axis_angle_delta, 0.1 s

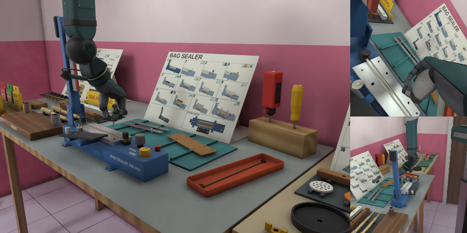R 377 -328 884, -14 -2 -99, 78 -61 -10, 0, tips 18 39 105, 19 53 108, 7 44 69. Base. Camera -499 -459 1138, 96 -5 -26, -6 -100 -1

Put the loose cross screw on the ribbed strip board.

position: 1.2 -4.1 -0.3; rotation: 0.14 0.79 0.59 7.5; thumb: 0.0 0.2 -0.1; index: 0.0 -0.2 -0.1; middle: 0.0 0.0 0.0
base: 0.0 0.0 0.0
